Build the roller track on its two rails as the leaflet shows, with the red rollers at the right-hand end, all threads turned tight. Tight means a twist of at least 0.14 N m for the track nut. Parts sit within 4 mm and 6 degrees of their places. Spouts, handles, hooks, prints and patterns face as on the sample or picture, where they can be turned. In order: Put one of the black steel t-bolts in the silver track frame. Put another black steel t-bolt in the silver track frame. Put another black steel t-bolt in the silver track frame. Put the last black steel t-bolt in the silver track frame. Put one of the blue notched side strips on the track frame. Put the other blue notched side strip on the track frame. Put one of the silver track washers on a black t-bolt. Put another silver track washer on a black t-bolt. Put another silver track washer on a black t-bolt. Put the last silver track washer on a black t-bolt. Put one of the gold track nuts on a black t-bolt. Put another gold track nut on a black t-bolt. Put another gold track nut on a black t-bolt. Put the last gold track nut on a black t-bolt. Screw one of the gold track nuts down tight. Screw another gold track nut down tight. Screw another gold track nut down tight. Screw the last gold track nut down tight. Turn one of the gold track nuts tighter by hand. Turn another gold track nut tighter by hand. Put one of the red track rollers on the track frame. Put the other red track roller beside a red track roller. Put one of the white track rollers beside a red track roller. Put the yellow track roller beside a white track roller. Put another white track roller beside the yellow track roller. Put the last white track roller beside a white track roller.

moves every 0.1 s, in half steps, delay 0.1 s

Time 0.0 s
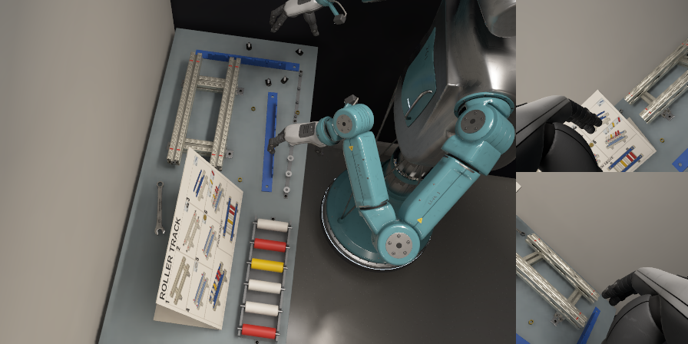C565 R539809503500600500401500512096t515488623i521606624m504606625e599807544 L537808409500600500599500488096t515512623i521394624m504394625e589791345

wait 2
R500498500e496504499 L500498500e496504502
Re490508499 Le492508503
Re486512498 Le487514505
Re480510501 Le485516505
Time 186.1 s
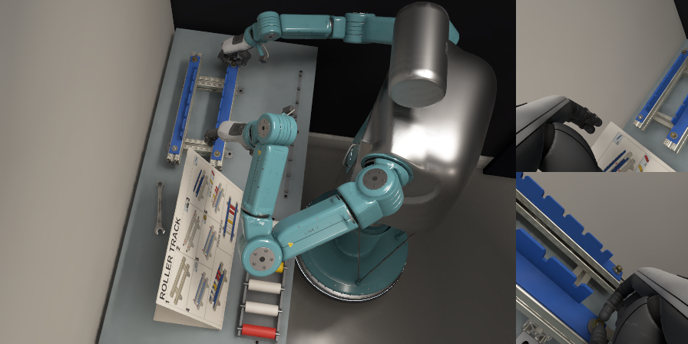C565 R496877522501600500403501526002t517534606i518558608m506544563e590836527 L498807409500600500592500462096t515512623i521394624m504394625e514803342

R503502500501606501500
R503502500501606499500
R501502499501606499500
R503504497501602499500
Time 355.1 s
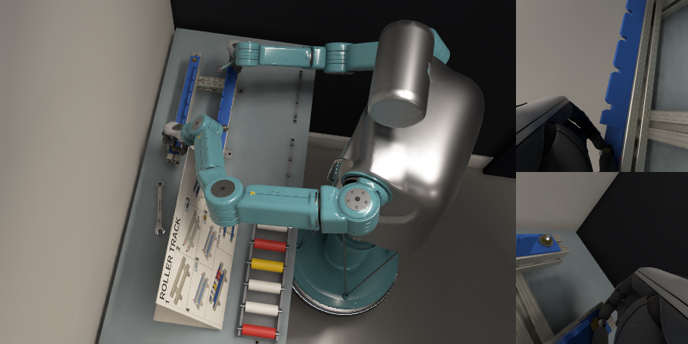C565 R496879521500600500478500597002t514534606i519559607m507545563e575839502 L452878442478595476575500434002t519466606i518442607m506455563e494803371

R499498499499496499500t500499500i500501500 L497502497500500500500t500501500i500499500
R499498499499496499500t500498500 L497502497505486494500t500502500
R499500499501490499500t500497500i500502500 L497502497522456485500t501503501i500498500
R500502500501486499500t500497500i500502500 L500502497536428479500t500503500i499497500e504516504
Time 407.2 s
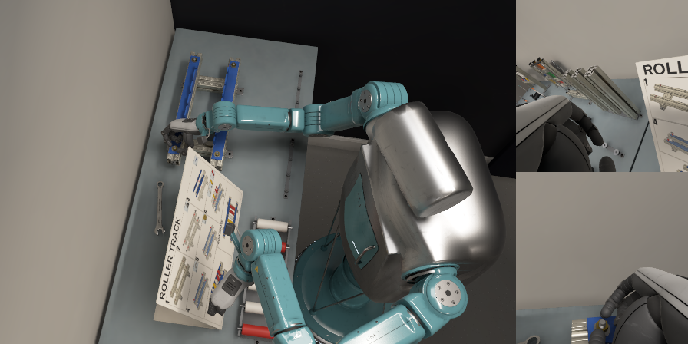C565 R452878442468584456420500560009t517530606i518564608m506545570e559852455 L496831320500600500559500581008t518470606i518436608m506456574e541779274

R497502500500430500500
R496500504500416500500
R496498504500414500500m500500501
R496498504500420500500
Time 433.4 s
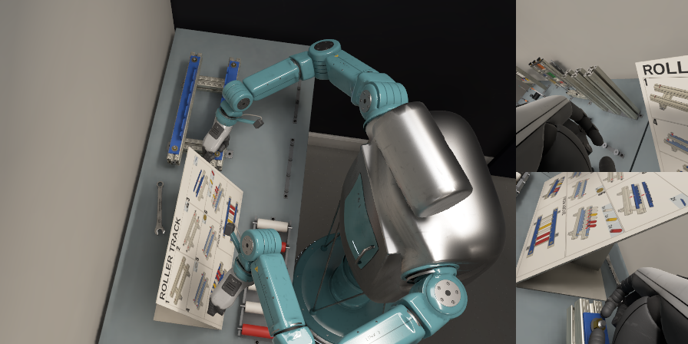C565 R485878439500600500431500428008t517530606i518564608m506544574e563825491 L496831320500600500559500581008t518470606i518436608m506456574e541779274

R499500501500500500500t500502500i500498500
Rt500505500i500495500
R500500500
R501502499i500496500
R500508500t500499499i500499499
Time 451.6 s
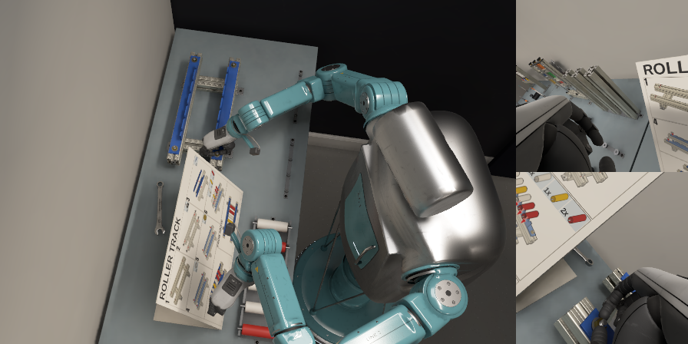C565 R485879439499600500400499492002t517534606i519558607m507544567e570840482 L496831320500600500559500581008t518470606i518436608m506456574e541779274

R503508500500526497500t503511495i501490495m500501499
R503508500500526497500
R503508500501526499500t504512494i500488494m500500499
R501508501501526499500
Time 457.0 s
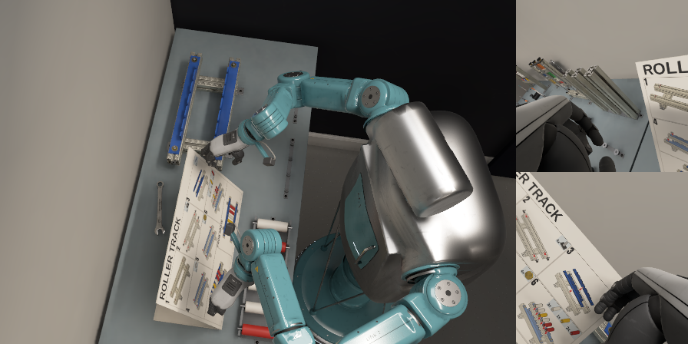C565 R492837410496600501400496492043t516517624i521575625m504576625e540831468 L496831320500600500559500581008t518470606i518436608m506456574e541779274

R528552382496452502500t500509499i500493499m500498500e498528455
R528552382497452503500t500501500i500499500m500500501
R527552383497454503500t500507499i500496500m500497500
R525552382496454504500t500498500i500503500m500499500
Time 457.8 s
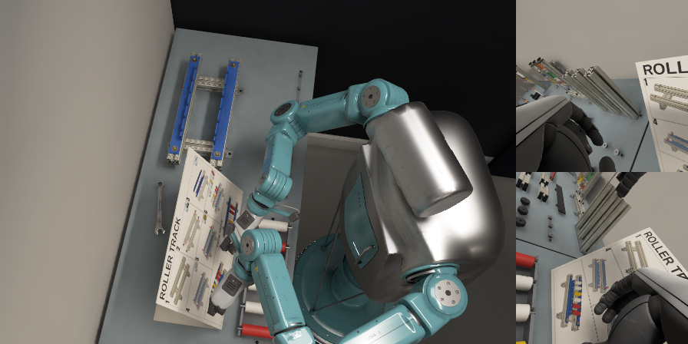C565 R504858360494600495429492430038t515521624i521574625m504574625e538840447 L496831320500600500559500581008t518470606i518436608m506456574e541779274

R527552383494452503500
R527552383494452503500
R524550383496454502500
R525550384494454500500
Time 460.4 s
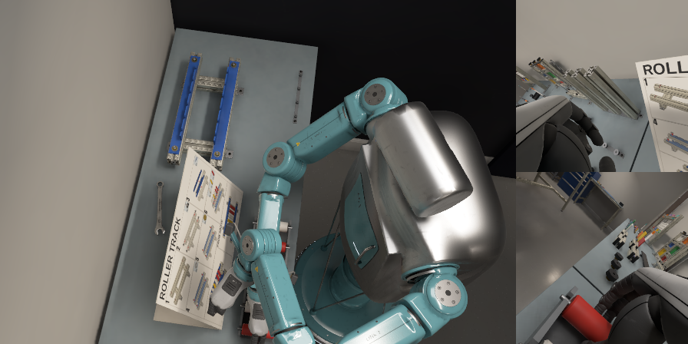C565 R518891311498599486487486402032t516523624i521571625m504570625e532832411 L496831320500600500559500581008t518470606i518436608m506456574e541779274

Rt500503500i500496500m500495500
Rt499498500i500496500m500500499
Ri500499500m500500499
Rt500506499i500497499m500496499
Rt501514497i500493498m500494499
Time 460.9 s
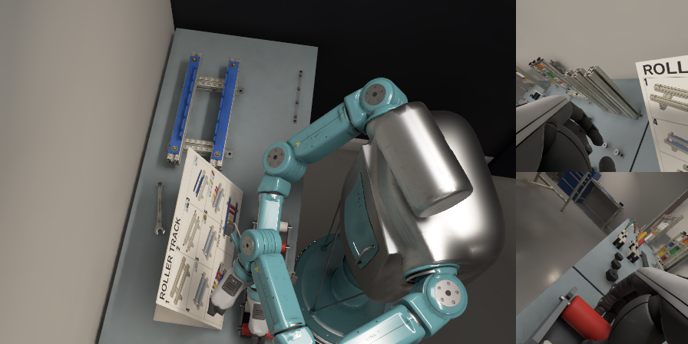C565 R518891311498599486487486402028t515524624i521567625m504567625e532832411 L496831320500600500559500581008t518470606i518436608m506456574e541779274

Rt502519496i500489497m500492498
hold
R500494500i499489497m500492497
R500472500
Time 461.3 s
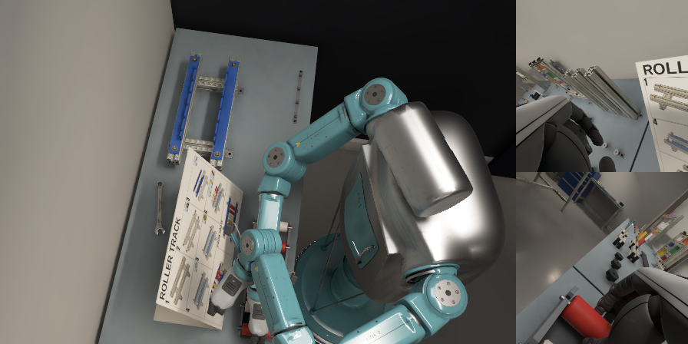C565 R518891311498599486487486402024t515527624i521566625m504566626e532832411 L496831320500600500559500581008t518470606i518436608m506456574e541779274

R499448507500502500500
R494440538504516498500t501517495
R486444574507534498500
R480454601508546497500
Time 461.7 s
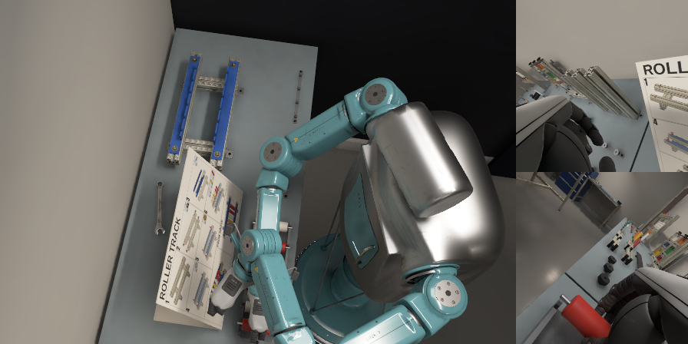C565 R518882314498599487483487402024t516527624i521566625m503565625e529830416 L496831320500600500559500581008t518470606i518436608m506456574e541779274

R477462615508552497500
R478466621510556495500e503506588
R476468623508558494500e504500581
R475466621510558493500e507496575
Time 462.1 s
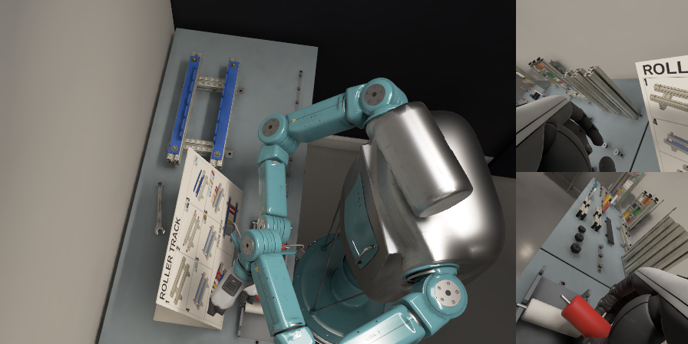C565 R513873338497600494449493415024t516527624i521566625m503565625e529833435 L496831320500600500559500581008t518470606i518436608m506456574e541779274

R476468623510556493500e511492570
R476468623508556491500e511488570
R475468624507556490500e511486568
R475468624507556490500e512482566
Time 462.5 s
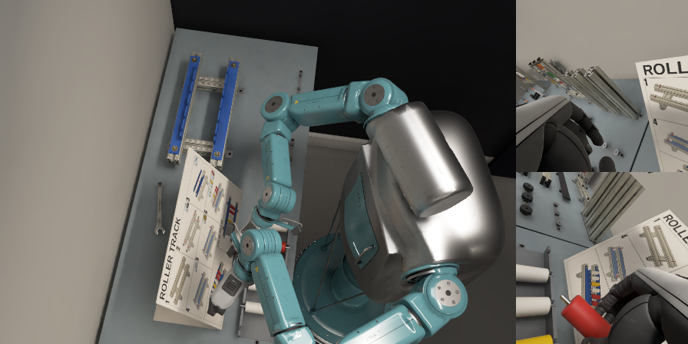C565 R507866364501600500418500443024t516527624i521566625m503565625e531831451 L496831320500600500559500581008t518470606i518436608m506456574e541779274

R475468624507556490500e515478566
R475468624505556488500e518474566
R476468625504556487500
R476468625502556489500t499517495
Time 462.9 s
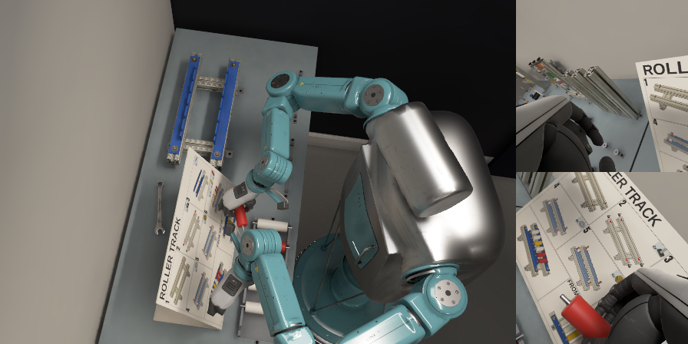C565 R502859390508600501402508481024t516527624i521566625m503565625e534827465 L496831320500600500559500581008t518470606i518436608m506456574e541779274

R476470625501556490500
R475476627500556489500
R474484628498558487500
R474496628497558489500e540462559
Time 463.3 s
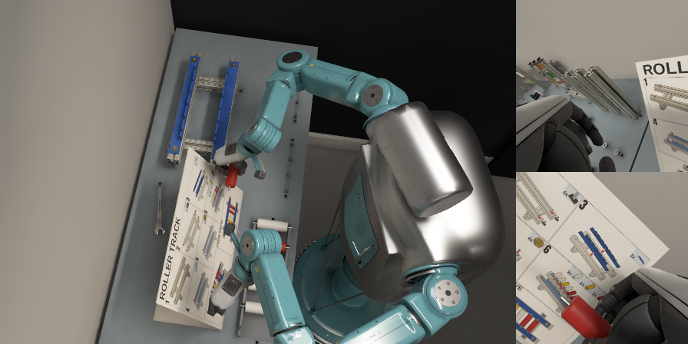C565 R497853417516599496404516522024t514527624i521565625m503566625e540820479 L496831320500600500559500581008t518470606i518436608m506456574e541779274

R476508628497558492500
R475512630497558492500
R475514630494556492500
R476514628493556493500
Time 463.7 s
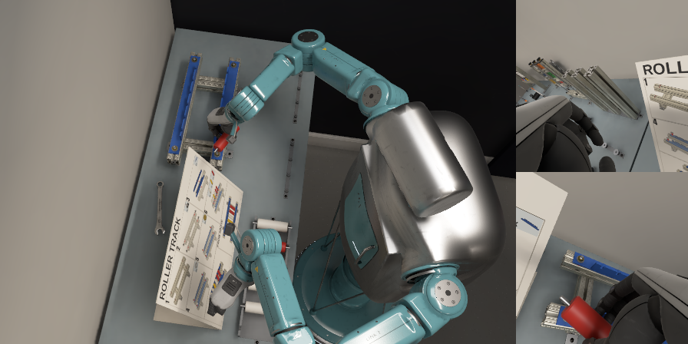C565 R491853444519597485423524559024t514527624i521565625m503566625e549813490 L496831320500600500559500581008t518470606i518436608m506456574e541779274

R478514630493556493500
R478514630493558493500
R479514628493558496500
R479514628491556497500
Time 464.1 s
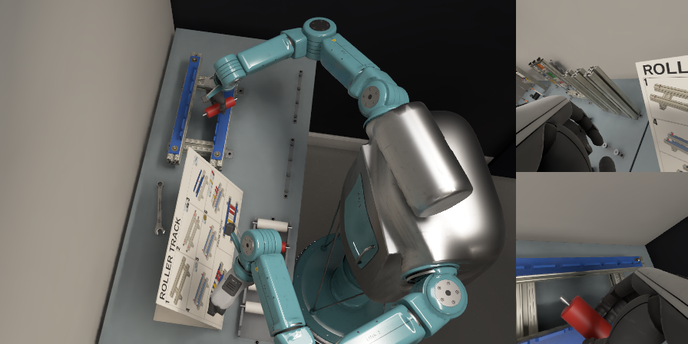C565 R485856471516595471455533583024t514527624i521565625m503566625e555808496 L496831320500600500559500581008t518470606i518436608m506456574e541779274

R479516628491556497500
R479520622493554499500
R481524611494550500500
R485530584496538502500
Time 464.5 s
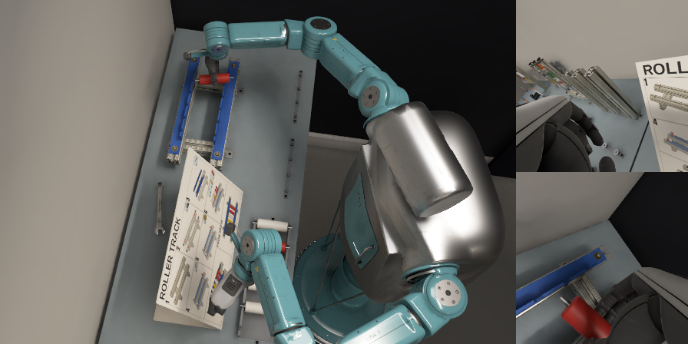C565 R480860498504592460494540592024t514527624i521565625m503566625e554808495 L496831320500600500559500581008t518470606i518436608m506456574e541779274

R491532551497524500500
R495520523500510500500
hold
R497500500501500501500
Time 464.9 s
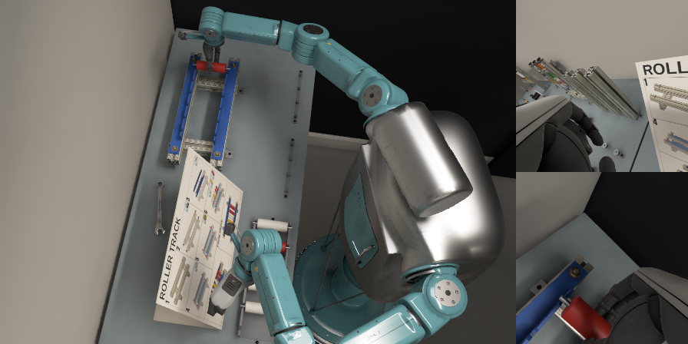C565 R478865511495590457512543590024t514527624i521565625m503566625e549810492 L496831320500600500559500581008t518470606i518436608m506456574e541779274

hold
R499500499
R499502499501500501500
R500512500503500506500e513496509
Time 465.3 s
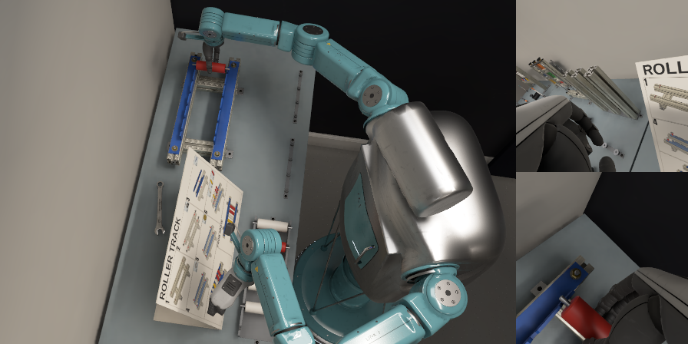C565 R478865511495591458512542590024t514527624i521565625m503566625e549810491 L496831320500600500559500581008t518470606i518436608m506456574e541779274

R503520500502498510500e522500515
R503522500
R500520500
R500518500
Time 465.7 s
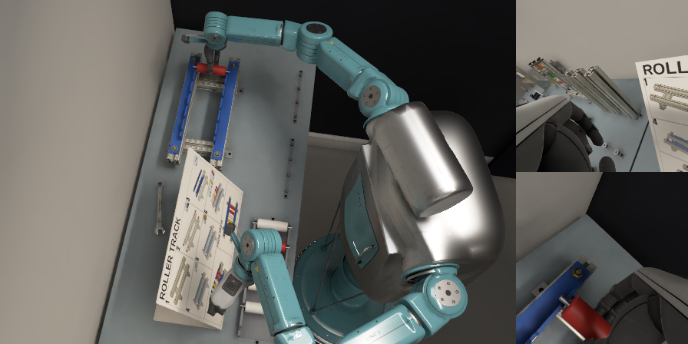C565 R478869511491591459509542590024t514527624i521565625m503566625e552810493 L496831320500600500559500581008t518470606i518436608m506456574e541779274

R500516500
R500510500
hold
Rt502517495i500490497m501492497
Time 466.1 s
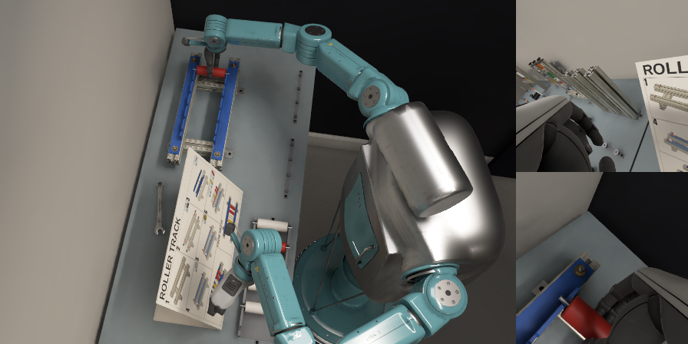C565 R478872511491591459509542590024t514527624i521565625m503565625e551811493 L496831320500600500559500581008t518470606i518436608m506456574e541779274

hold
Rt501513496i500493498m501494498
Rt500505499i500498499m500498499
Rt499500500i500501500m499501500
Rt499499500i500501500m499501500
Rt499498500i500502500m500502500
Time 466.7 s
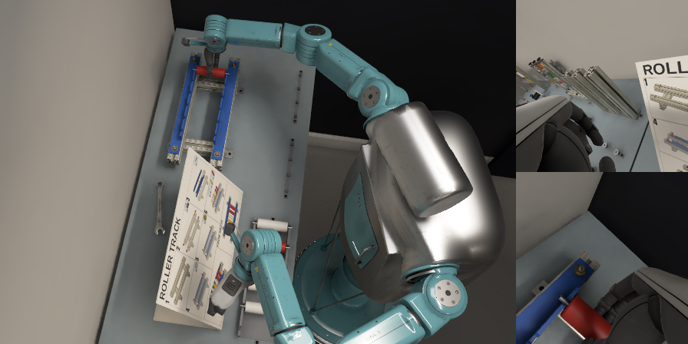C565 R478872511491591459509542590027t515525624i521567625m503567625e551811492 L496831320500600500559500581008t518470606i518436608m506456574e541779274

Rt500498500i500502500m500502500
Rt500495500i500506500m500507500
Ri500505500m500506500
hold
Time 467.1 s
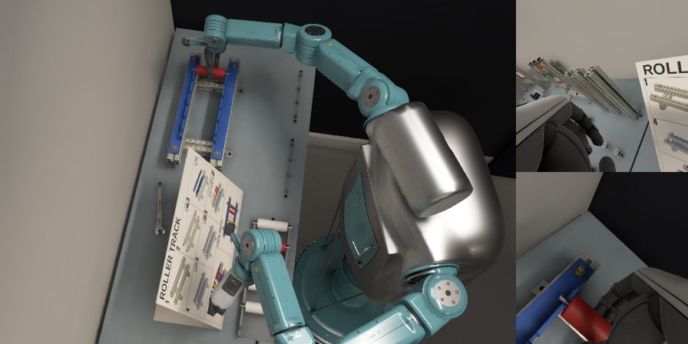C565 R478872511491591459509542590035t515522624i521571625m503571625e551812492 L496831320500600500559500581008t518470606i518436608m506456574e541779274

Rm501501500
hold
R501496501
R502490504
R503482508
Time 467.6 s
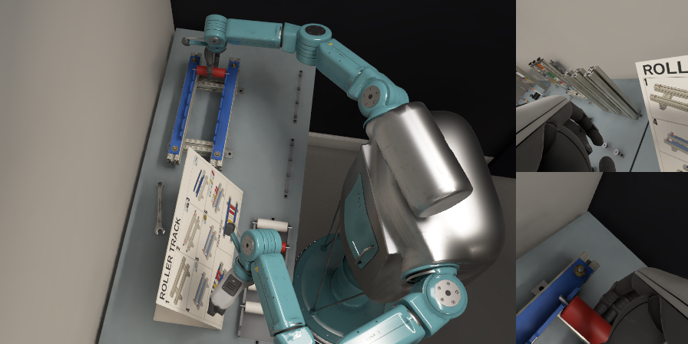C565 R478872511491591459509542590039t515519624i521573625m504574625e552811493 L496831320500600500559500581008t518470606i518436608m506456574e541779274

R503476511
R503468514
R503462511
R505456494501490501500
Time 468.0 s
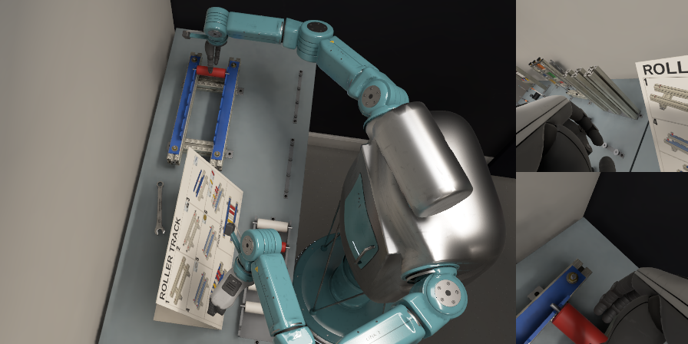C565 R478866514491591459509542590039t515519624i521573625m504574625e552809494 L496831320500600500559500581008t518470606i518436608m506456574e541779274

R509456470504480501500
R516468441507464498500
R520484420508450500500
R524498410510442501500
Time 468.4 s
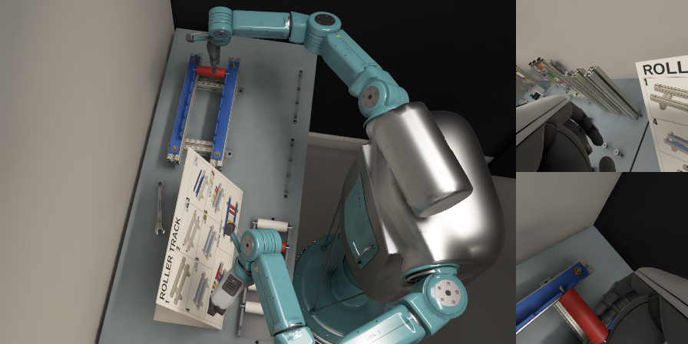C565 R481858505499592462491538592039t515519624i521573625m504574625e557805498 L496831320500600500559500581008t518470606i518436608m506456574e541779274

R526504404510440501500
R526506404510440501500
R526506404509442503500
R526506404507442504500
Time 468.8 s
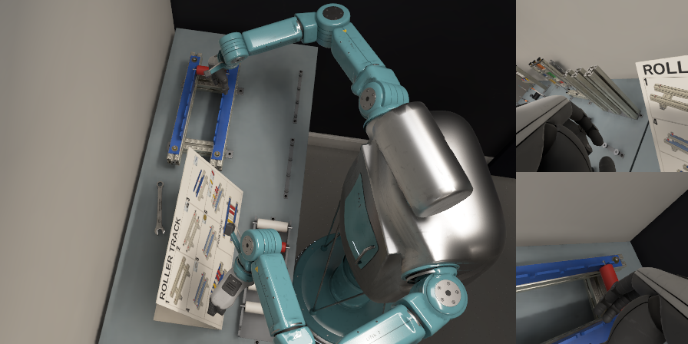C565 R488859486512595472452530582039t515519624i521573625m504574625e563802501 L496831320500600500559500581008t518470606i518436608m506456574e541779274

R526506404506442505500
R526508404506442505500
R526510404506442508500
R528512406506442508500e497508497
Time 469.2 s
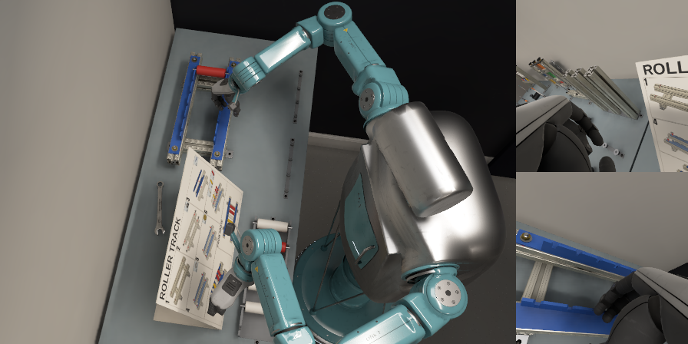C565 R494860466517597484420523556039t515519624i521573625m504574625e565801502 L496831320500600500559500581008t518470606i518436608m506456574e541779274

R529516407503442508500
R528518406502442510500
R528520406502442510500
R529520407502442510500
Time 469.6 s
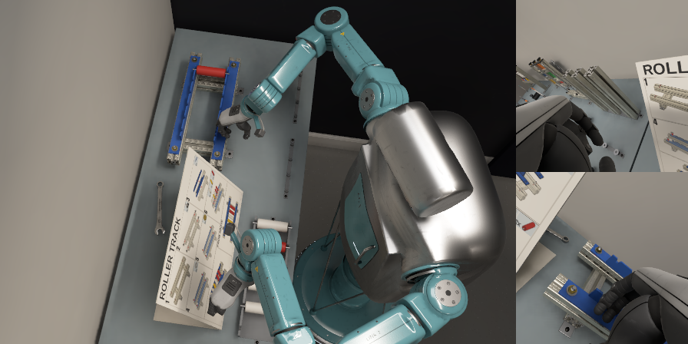C565 R500864446515599495403515517039t515519624i521573625m504574625e564804501 L496831320500600500559500581008t518470606i518436608m506456574e541779274

R529520407502442510500
R529520407499442510500
R528518408496442510500
R528518408496442510500
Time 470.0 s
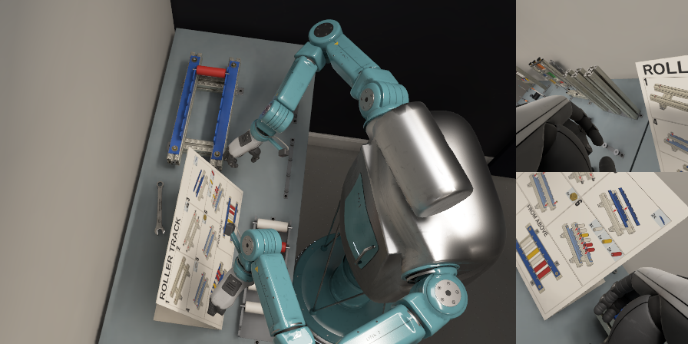C565 R506868426508600500404508475039t515519624i521573625m504574625e562813497 L496831320500600500559500581008t518470606i518436608m506456574e541779274

R529520407496442510500
R529520407495442509500
R529520410492442509500
R528518411492442509500e473528467
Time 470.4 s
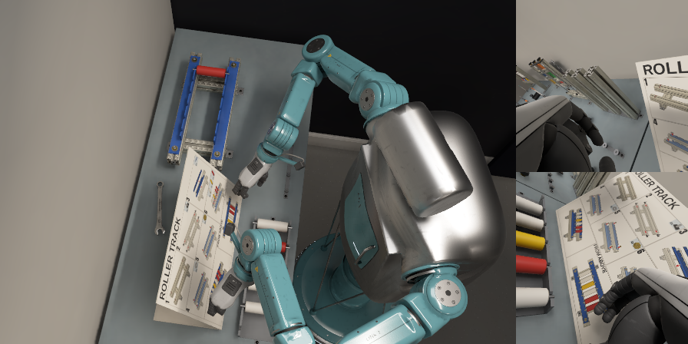C565 R513872406501600499423500436039t515519624i521573625m504574625e559822491 L496831320500600500559500581008t518470606i518436608m506456574e541779274

R529518410492442509500e466526463
R528520408492442506500
R526520410490444505500
R523516420490448505500
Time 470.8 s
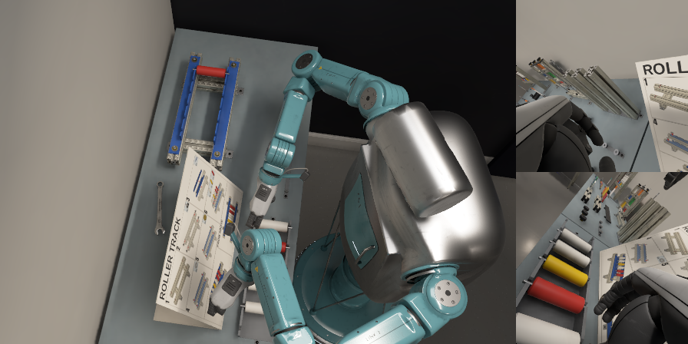C565 R519877387497600493457492410039t515519624i521573625m504574625e552829483 L496831320500600500559500581008t518470606i518436608m506456574e541779274

R520514431492454503500
R515510451493468502500
R510506468496480502500
R505504486497490500500
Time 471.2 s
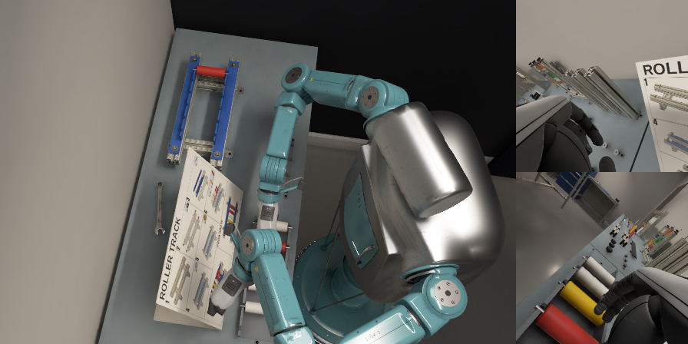C565 R523879374498599487484487402039t515519624i521573625m504574625e545832474 L496831320500600500559500581008t518470606i518436608m506456574e541779274

hold
R500500500500500500500
hold
hold
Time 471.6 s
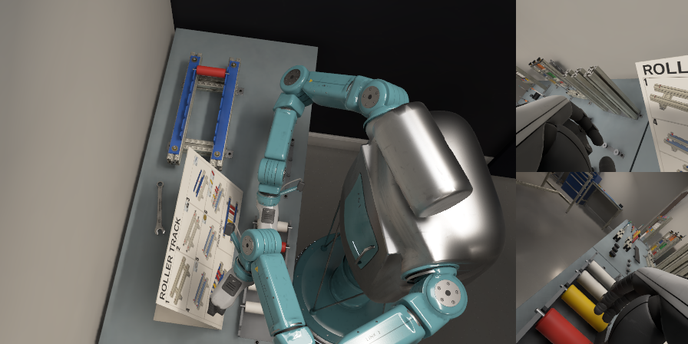C565 R523880372498599486488486402039t515519624i521573625m504574625e544832472 L496831320500600500559500581008t518470606i518436608m506456574e541779274

hold
Lt500503504i500497505m500500504
Lt500514514i497484515m499498519
Lt502529518i499469517m497478542
Lt501535512i502464509m498445545
Lt499526504i503478502m497447530
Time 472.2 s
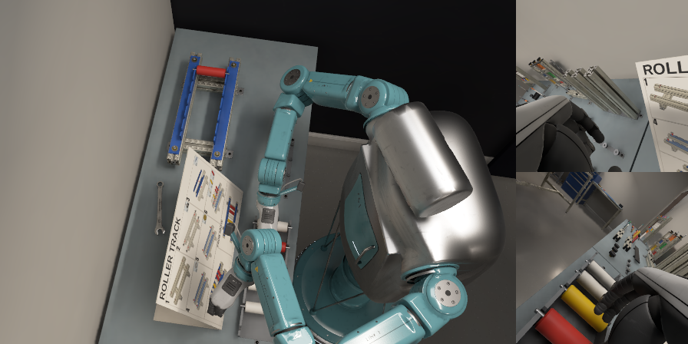C565 R523879372498599486487486402039t515519624i521573625m504574625e544832472 L496831320500600500559500581032t518484620i515418623m505454596e541779274

Lt497514499i505490499m500463509
Lt497507499m501482500
hold
Li501499500
